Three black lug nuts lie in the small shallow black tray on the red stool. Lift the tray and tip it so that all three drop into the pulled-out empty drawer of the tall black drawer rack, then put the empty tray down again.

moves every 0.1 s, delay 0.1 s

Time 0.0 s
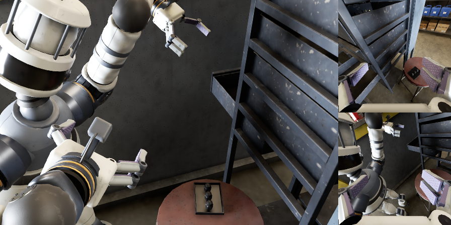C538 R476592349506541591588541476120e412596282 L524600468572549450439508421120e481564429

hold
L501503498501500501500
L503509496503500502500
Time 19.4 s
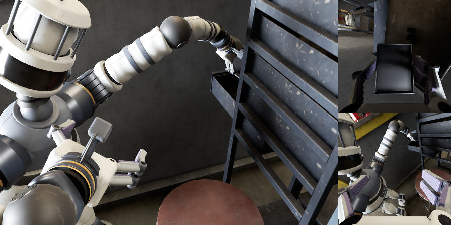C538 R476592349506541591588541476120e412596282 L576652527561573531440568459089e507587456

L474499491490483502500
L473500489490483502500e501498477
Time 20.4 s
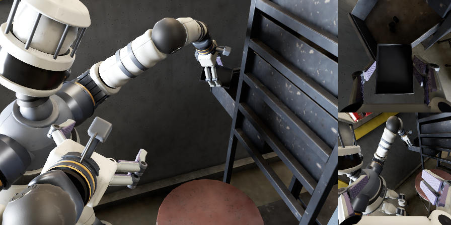C538 R476592350506541591588541476120e412595282 L548654510539588528477539411089e502581434

L479523449485495501500e490495480
L483524448486499500500e493501478
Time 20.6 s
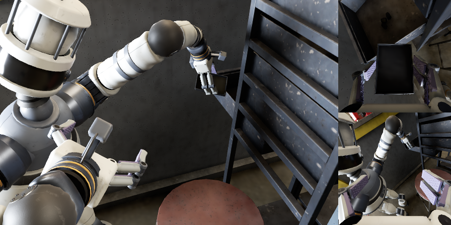C538 R476592349506541591588541476120e412595282 L542659498537591521485528405089e499580427

L486526446487502500500e496507476
L490527445488506500500e497507480
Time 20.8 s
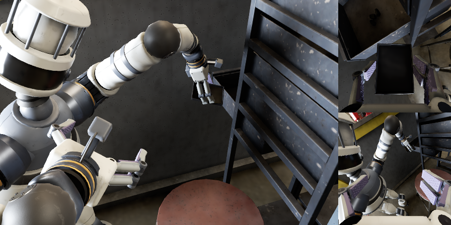C538 R476592349506541591588541476120e412596282 L538664488537592513486519403089e498581422

L493526445489509500500e495502485
L495526446490512499500e496502489
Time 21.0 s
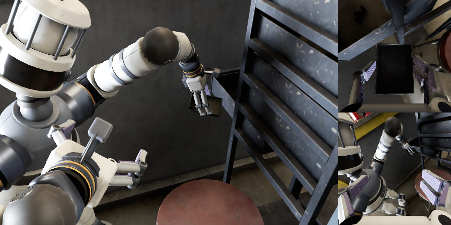C538 R476592349506541591588541476120e412596282 L537668479538592507483514402089e498581420

L496526446491515499500e499505490
L498525446492517499500e500506490
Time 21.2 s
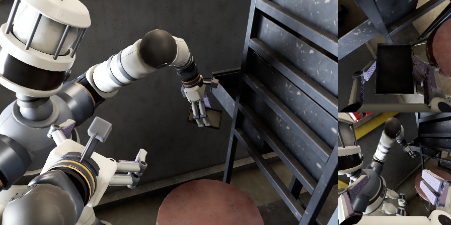C538 R476592349506541591588541476120e412596282 L536673469538592498476508403089e497582417

L499524447492519499500e502508490
L499523451493520500500
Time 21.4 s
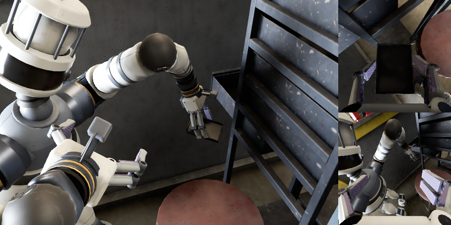C538 R476592349506541591588541476120e412596282 L535680455538592487462502407089e497584414

L500520456494521500500e505507498
L501518459495520499500e505506500
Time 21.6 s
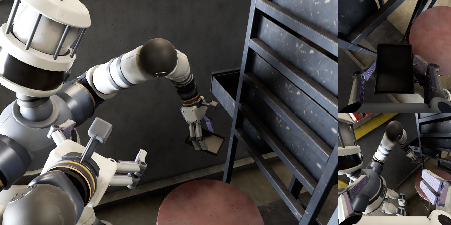C538 R476592349506541591588541476120e412596282 L535684446535591478450498414089e497586413

L501516462495520499500e505508498
L501516465496521499500
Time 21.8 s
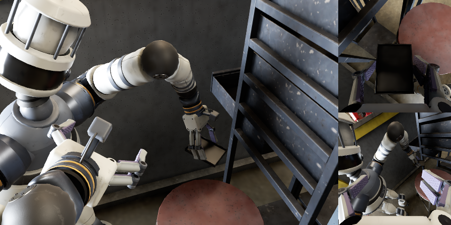C538 R476592349506541591588541476120e412595282 L535687440533590472441496419089e498586413

L501515467497521499500
L500513470497520499500
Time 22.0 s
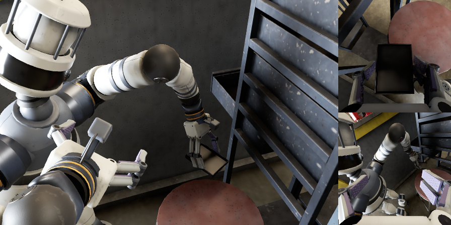C538 R476592349506541591588541475120e412596282 L535691431527589464427495432089e499590411

L500512472497520500500
L500511474498520500500
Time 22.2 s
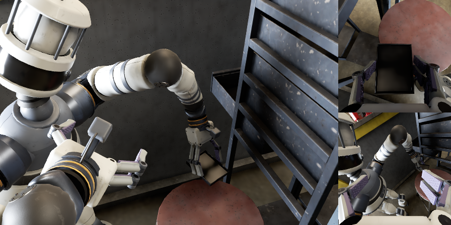C538 R476592349506541591588541475120e412596282 L535693426523589460420494440089e500591411

L500511475498520499500e503512493
L499510477498520499500e503514492
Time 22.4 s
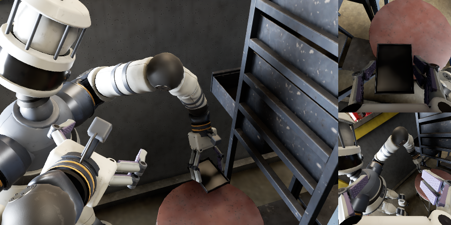C538 R476592349507541591588541475120e412596282 L535695421517588456412493452089e501593410

L498510479498520499500
L498511481499519499500
